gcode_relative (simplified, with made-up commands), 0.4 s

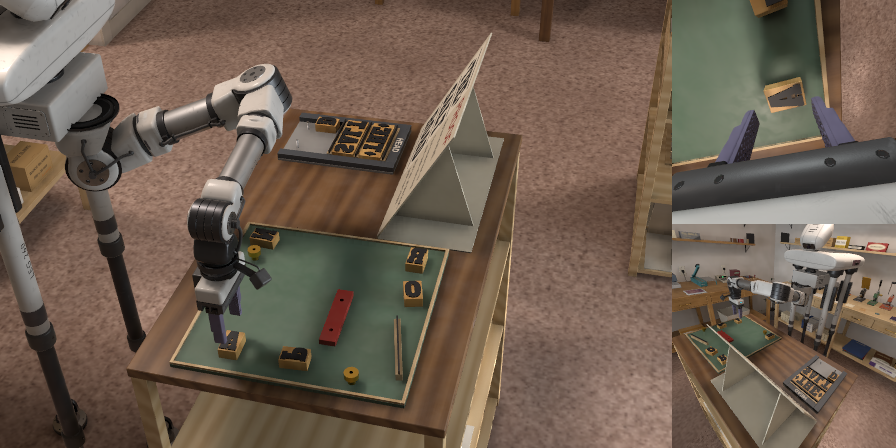R 605 -260 70, 0 0 -100, 0 -100 0, 62. Base. Camera 1181 -1363 1226, -25 75 -61, 96 28 -5

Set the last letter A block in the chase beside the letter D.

G91 G1 X-0.4 Y-2.7 Z-0.3 A0.2 B-0.3 C0.5 S61.9
